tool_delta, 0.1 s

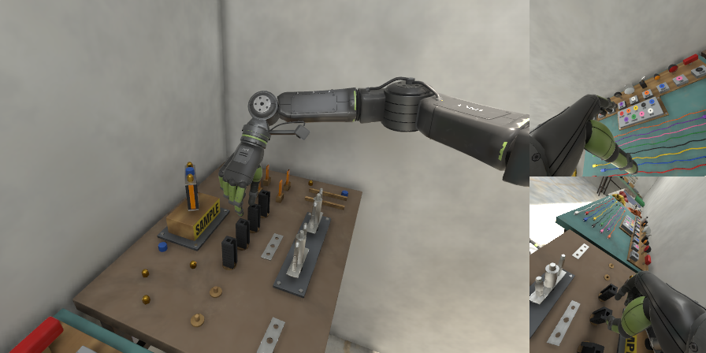R -30 418 555, 0 100 -2, -48 -2 -88, 19, tips 15 21 124, 15 68 125, 6 43 73, -10 40 65, -21 39 59. L -136 165 -165, 0 100 0, 99 0 -14, 96, tips 15 12 123, 21 -106 124, 4 -106 125, -13 -107 122, -28 -104 102. Base. Camera 547, 2 52 85, 100 -3 0

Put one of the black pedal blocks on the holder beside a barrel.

R489499518502499487502t500500500i499504501m500500501r500500501l500500499 L500500500 B500500500
